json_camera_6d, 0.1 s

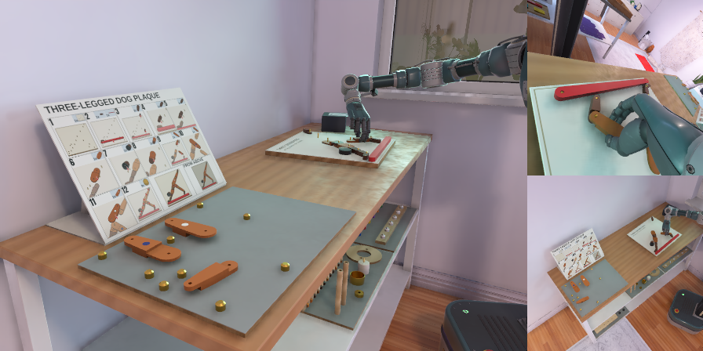R 383 -149 1555, -1 96 30, 21 29 -93, 22, tips 15 28 124, 23 65 125, 6 66 125, -10 43 56, -22 42 51. Base. Camera 368, 0 -95 -31
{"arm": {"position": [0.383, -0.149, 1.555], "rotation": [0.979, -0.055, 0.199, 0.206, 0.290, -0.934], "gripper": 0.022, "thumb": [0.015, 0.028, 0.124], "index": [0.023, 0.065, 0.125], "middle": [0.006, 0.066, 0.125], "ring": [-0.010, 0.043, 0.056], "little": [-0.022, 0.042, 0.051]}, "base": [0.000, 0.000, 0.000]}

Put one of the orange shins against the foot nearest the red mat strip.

{"arm": {"position": [0.383, -0.148, 1.555], "rotation": [0.979, -0.055, 0.198, 0.206, 0.291, -0.934], "gripper": 0.023, "thumb": [0.015, 0.027, 0.124], "index": [0.023, 0.066, 0.125], "middle": [0.006, 0.067, 0.125], "ring": [-0.010, 0.043, 0.056], "little": [-0.022, 0.042, 0.051]}, "base": [0.000, 0.000, 0.000]}
